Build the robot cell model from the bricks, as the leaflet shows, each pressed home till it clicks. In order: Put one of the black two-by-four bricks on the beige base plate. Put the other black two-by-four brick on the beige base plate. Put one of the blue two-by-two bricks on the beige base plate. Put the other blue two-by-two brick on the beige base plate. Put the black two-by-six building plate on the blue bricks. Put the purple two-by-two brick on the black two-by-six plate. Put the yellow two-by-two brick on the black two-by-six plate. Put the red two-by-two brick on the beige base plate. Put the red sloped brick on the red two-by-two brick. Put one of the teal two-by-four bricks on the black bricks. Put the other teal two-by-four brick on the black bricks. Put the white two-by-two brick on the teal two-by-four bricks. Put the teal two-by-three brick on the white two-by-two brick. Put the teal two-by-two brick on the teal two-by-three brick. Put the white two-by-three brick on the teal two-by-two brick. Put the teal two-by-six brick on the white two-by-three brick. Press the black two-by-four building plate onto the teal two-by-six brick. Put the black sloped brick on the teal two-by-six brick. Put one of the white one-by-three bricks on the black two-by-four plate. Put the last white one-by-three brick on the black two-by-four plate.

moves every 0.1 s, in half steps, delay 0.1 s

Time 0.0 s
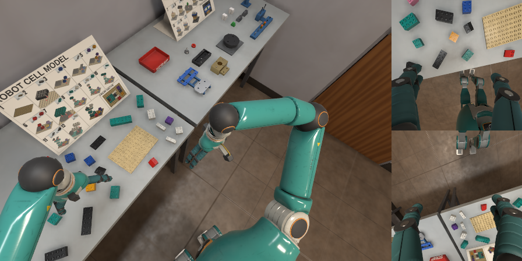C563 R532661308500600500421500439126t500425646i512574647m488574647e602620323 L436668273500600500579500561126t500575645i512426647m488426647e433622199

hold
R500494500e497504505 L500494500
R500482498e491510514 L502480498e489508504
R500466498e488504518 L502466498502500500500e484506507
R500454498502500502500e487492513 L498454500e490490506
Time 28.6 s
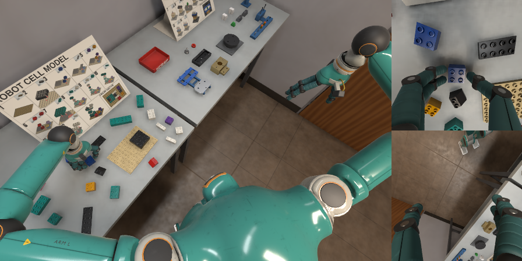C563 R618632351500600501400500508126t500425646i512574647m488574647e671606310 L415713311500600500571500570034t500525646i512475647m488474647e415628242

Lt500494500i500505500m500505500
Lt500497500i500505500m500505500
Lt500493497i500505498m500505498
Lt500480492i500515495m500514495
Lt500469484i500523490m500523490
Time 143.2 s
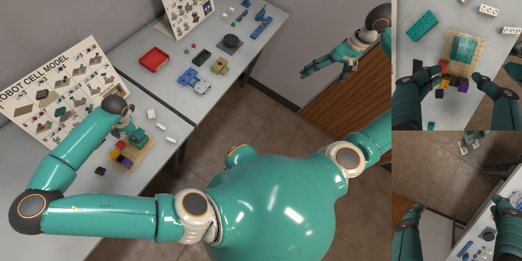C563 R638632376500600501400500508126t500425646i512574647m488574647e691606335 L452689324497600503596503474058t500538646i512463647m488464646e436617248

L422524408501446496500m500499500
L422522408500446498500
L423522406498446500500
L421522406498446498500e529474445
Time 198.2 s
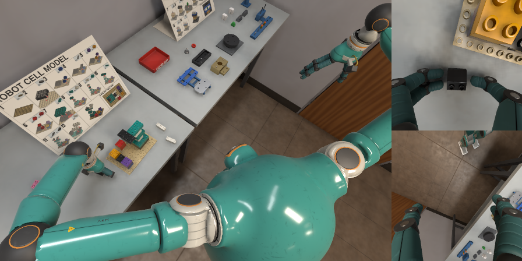C563 R638632376500600501400500508126t500425646i512574647m488574647e691606335 L427717301500600500594500467041t500531630i512472631m488472631e437619239

Lt500494500i500505500m500505500
Li500505500m500505500
Li500505500m500505500
Lt500497500i500505500m500505500
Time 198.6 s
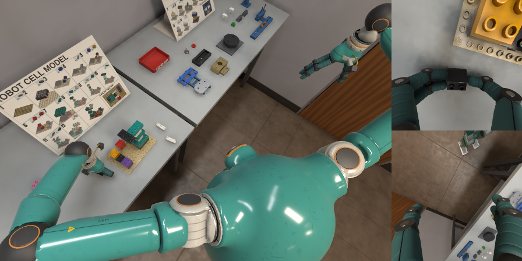C563 R638632376500600501400500508126t500425646i512574647m488574647e691606335 L427717301500600500594500467031t500525630i512478631m488477631e437619239

Lt500502500i500501500m500502500
Lt500494496i500506497m500505497
Lt500486492i500511494m500511494
Lt500480488i500516491m500515491
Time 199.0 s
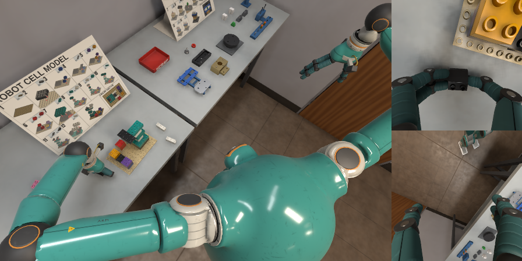C563 R638632376500600501400500508126t500425646i512574647m488574647e691606335 L427717301500600500594500467027t500524629i512480630m488480630e437619239

Lt500482490i500515492m500515493
Lt500481490i500517492m500516493
hold
hold
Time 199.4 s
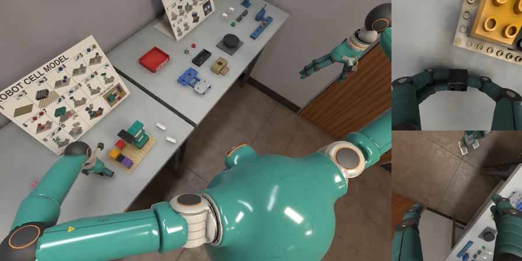C563 R638632376500600501400500508126t500425646i512574647m488574647e691606335 L427717301500600500594500467025t500523629i512481630m488481630e437619239

hold
L500478500
L500452500
L498422498
L500400498
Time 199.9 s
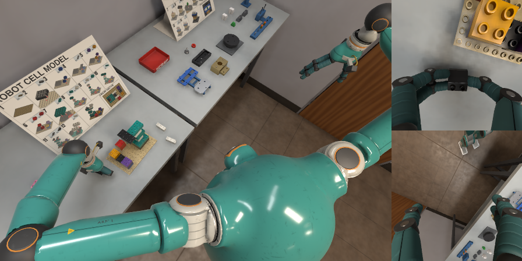C563 R638632376500600501400500508126t500425646i512574647m488574647e691606335 L427710301499600500594500467025t500523629i512481630m488481630e439614237

L503382503
L510380510500502498500e516474477
L528392531500506498500
L550410552500510500500
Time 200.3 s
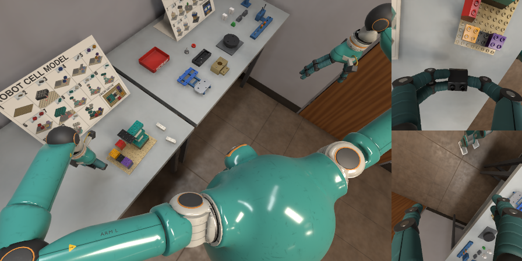C563 R638632376500600501400500508126t500425646i512574647m488574647e691606335 L429685303500600501594501466025t500523629i512481630m488481630e443607232

L570442571498512500500
L579468584498514500500
L584482589500516500500
L586488589500516500500
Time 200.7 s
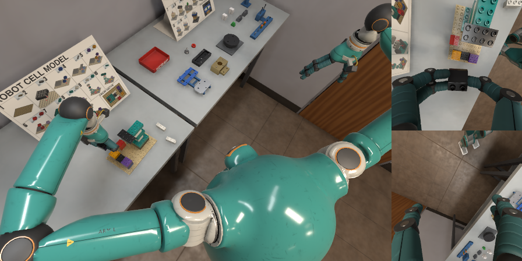C563 R638632376500600500400500508126t500425646i512574647m488574647e691606335 L445673319500600500590500457025t500523629i512481630m488481630e436616248

L580496582500514500500
L568504571500512500500
L543516545502508500500
L520526521e501508521
